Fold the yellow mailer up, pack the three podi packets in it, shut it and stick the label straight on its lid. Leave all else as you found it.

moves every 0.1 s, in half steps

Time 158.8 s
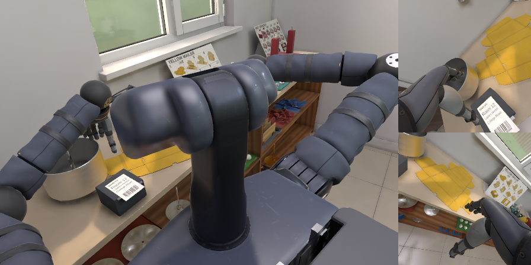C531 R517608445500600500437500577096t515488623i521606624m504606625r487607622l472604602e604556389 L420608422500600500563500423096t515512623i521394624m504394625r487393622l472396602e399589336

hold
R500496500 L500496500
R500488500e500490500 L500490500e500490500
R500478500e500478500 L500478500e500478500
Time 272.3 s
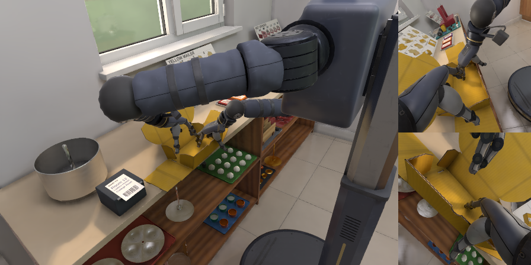C531 R503661482502600506409499542096t514483620i524606624m507614624r490540566l479539560e603619489 L479636457524597496451509414096t515512623i524394624m506393625r490459566l478461560e460552371

Rt500500501m500487503 L495506488498516470500
Rm500486503 L494506485500516470500
Rt500499500m500485503 L496506486499514472500
Rm500484503 L497504494500508484500
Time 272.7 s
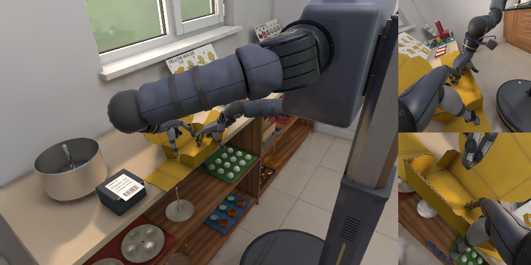C531 R503661482502600506409499542096t514483620i524605625m506613624r490540566l479539560e603619489 L479636453543590493444520419096t515512623i524394624m506394625r490459566l478461560e461560374

Rt501501500m500483503
Rm500482503 L499502502498500499500
Rm500481503 L500502500498500499500
Ri500501499m500480503
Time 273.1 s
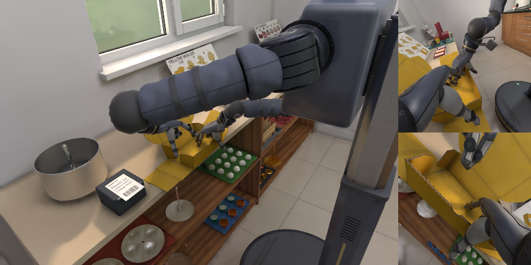C531 R503661482501600506409499542096t515484621i524604625m507612624r490540566l479539560e603619489 L479636453544589492444520420096t515512623i524394624m506394625r490459566l478461560e461561375

Rt500505502i500495501m500483502
R507520499t500506503m500488502
R504520500t500506503m500491501
R504520502m500491502
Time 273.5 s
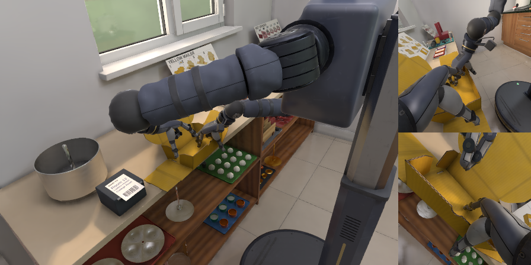C531 R502661483501600506409499542096t515490624i523600626m506607624r490540566l479539560e602619489 L479636453544589492444520420096t515512623i524394624m506394625r490459566l478461560e461561375

R505520503
R504520505m500491501
R504520505m500492501
Ri500505498m500492501
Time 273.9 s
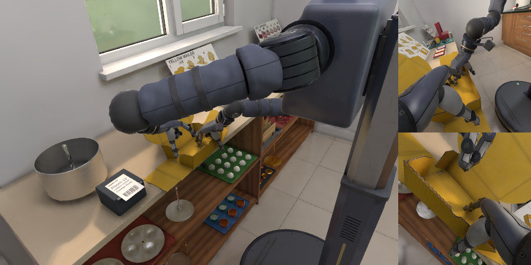C531 R502660483501600506409499542096t515490624i523598627m506604624r490540566l479539560e602619489 L479636453544589492444520420096t515512623i524394624m506394625r490459566l478461560e461561375

Rt500506502i500503500m500494502
Rt500520504i500496501m500488502r500500497l500500498
Rt500533503i500489502m500481501l501500497
R505522503t501532502i499486503m500479501r500500497
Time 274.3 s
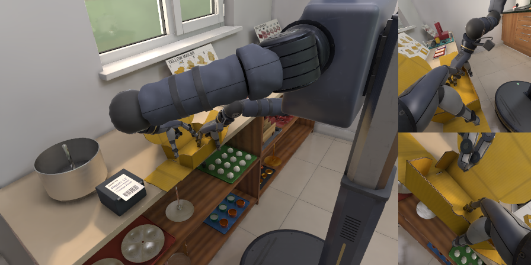C531 R501660483501600506409499542070t515513628i524598627m506598625r490540564l479539558e601618489 L479636453544589492444520419096t515512623i524394624m506394625r490459566l478461560e461561375

R505522503t501524499i499485502m500480500r500500497l501501497
R505522503t501515498i499485501r500500497
R504522505t500509498i500488500m500492500l500500498
R502522505t500503498i500489500m500499500r500500497l500500498
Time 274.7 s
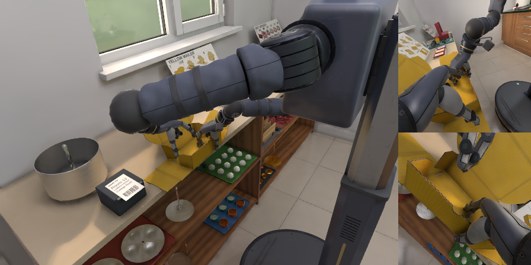C531 R501660483501600505409499542059t516516627i523597626m506583625r490540561l479540555e601618489 L479636453544589492444520420096t515512623i524394624m506394625r490459566l478461560e461561375

Rt500499498i500491500m500503500l500500498
Rt500497498r500501497l500501498
Rt500497499i500492500r500501497l500501498
Ri500491500m500499501r499501498
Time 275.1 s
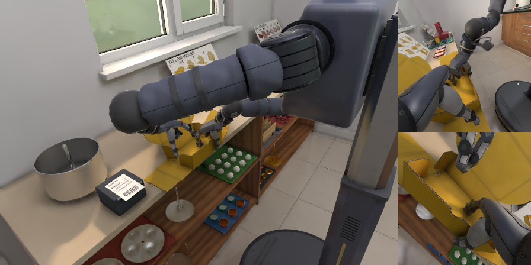C531 R500660483501600505409499542065t516511625i524595625m506586624r490541557l479541552e601618489 L479636453544589492444520420096t515512623i524394624m506394625r490459566l478461560e461561375

Rt499498499r499501500
R508522502r500500502l500500502 L494508503
Rt499498500m500500501r500500503l500499503 L482530508
Rt500499500m500500501r500499504l501499503 L473548513500502500500
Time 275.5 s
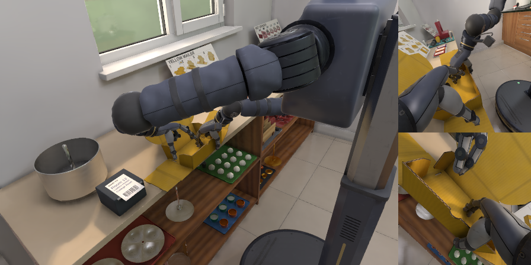C531 R500660484501600505409499542066t515509624i524595625m507585624r490541559l478541554e600618489 L477639454544589492444520419096t515512623i524394624m506394625r490459566l478461560e462562377

Rl501499503 L471554512
Rr500500503 L477548508
Rl500500502 L489538503
Rr500500502 L497526501
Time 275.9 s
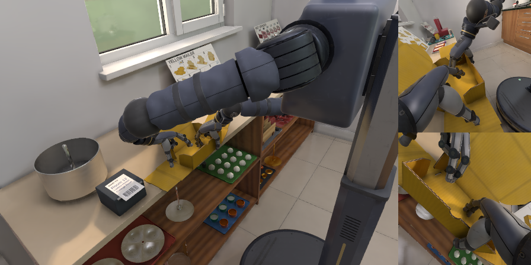C531 R500660484501600505409499542066t515508624i524594625m507585624r490541563l479540557e600618489 L473649455544589492444521420096t515512623i524394624m506394625r490459566l478461560e464569384

Rl500500502 L507518495
L514514491
Rr500500501 L518516487
Rt500499500 L518518487
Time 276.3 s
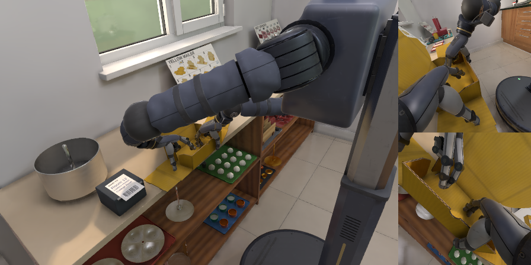C531 R500660484502600505409499542067t515508624i524595625m507585624r490541564l479540558e600618489 L476652453544590492443521420096t515512623i524394624m506394625r490459566l479461560e465571382

L516520488
L515520490
L511516492
L506514497
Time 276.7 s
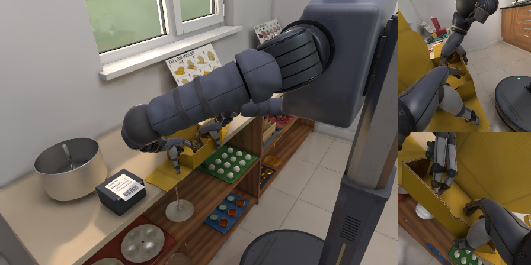C531 R500660484502600505409499542067t515507624i524595625m507585624r490541564l479540559e600618489 L479654451543590493444521420096t515512623i524394624m506394625r490459565l479461560e465572379

L508518498
Rt500489500i500503501m499513501 L509520500
Rt500494500i500497501m499509501r500500502l500499501 L512520504r500501502
Rt500490500i500503501m499516501 L513520505
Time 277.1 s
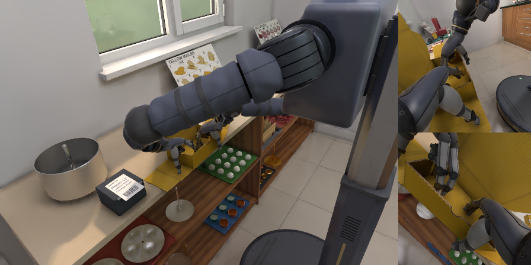C531 R501660483502600505409499542078t515500625i524597625m507588624r490541565l478539559e601618489 L480655453542590494444521420096t515512623i524394624m506394625r490460564l479461559e465572380

Rm499516501 L512520504
Ri500501501m499518501 Lr499501503
Rm500516500
Rm500516500 Lr499500504
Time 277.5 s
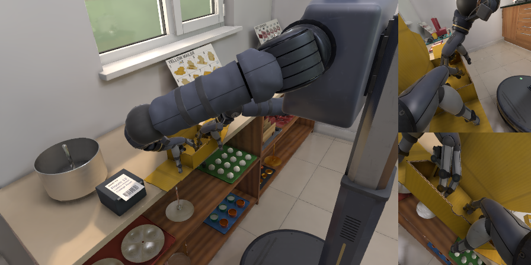C531 R501660483502600505409499542087t515495625i524598626m506597625r490541566l478539560e601618489 L480655454542591494444521420096t515512623i524394624m506394625r490460564l479461559e465572381

R495504502500500500500m500516500 L496504503500500500500r500500504
hold
R496502503i500501499m500496500 Lr500500503l500500501
Rm500490501 Lr500500502
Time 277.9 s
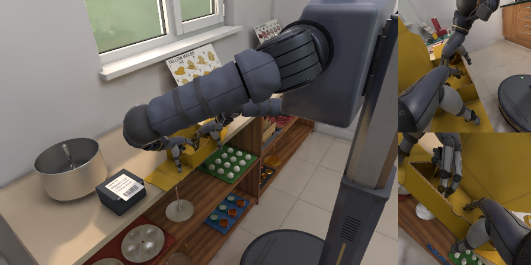C531 R501660483501600506409498542093t515495625i524598626m506609625r490541566l478539560e601619489 L480655454541591495443521420096t515512623i524394624m506394625r490460567l479461560e465572380

Rm500490501
Rm500493501 L498506499497500496500
R502508501497500496500m500494500 L504510497496500495500r501500500
R504518500498502492500 L510520494494500494500
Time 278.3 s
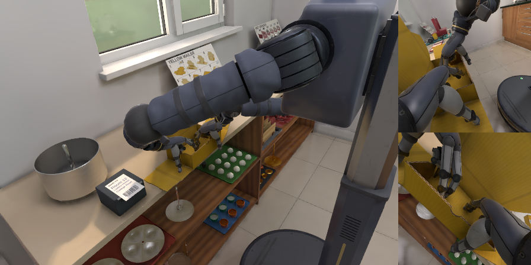C531 R501660484502600505409499542090t515496625i524599625m506602625r490541566l478539560e601618489 L480655454542591494444521420096t515512623i524394624m506394625r490460567l479461560e465572380

R506526501499502490500m500494500 L514524491494502494500
R508526502498500492500i500499500m500493501 L512524491r500500501l499500500
hold
Rm500492501 Lr499500503
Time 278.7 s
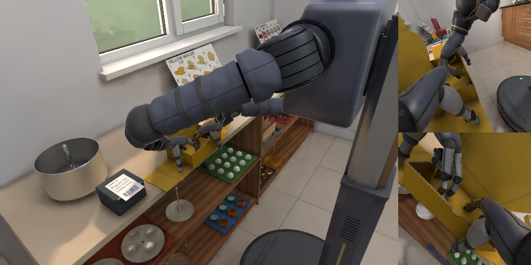C531 R501660484501600505409499542090t515495625i524599625m506602624r490541566l478539560e601618489 L481655455542590494443521421096t515512623i524394624m506394625r491460564l479461559e466573381

Ri500499501m500491502
R506512501497502489500t500493498i500507499m500499502 L507522488494500494500
R502488501t500492498m500501502 L506522489r500500504
R504456500i499507498m500500502 Lr500500505l500500502
R512420499i500502500m500502501 L506522489
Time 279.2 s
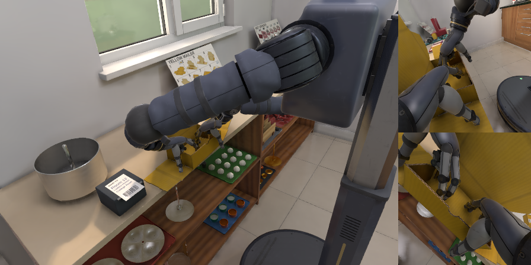C531 R502656484505600504410502543096t515489623i524605624m507602626r490541566l478539560e600618489 L481655455542590494443521421096t515512623i524394624m506394625r490460564l479461559e465573381

R525414509497494501500t500499500m500503499 Lr500501505
R535432528493484508500m500503499 Ll499501502
R540452544491476513500e565478565 L506522489
R538470548491472516500e577470569
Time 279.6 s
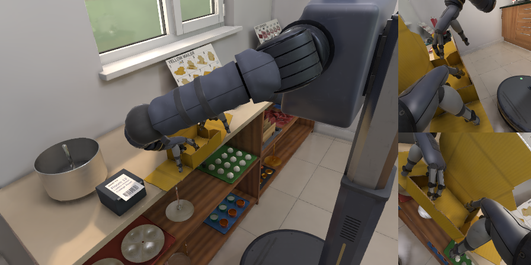C531 R508642487500600501406500535096t515487623i524606624m507605626r490541566l478539560e608615498 L480655455542591494443521421096t515512623i524394624m506394625r490460566l479461560e466573381

R535480549490472518500e580466566
R534484550490472518500e579458563 Ll498500500
R534484550490470518500e578450562
R534484550489470517500
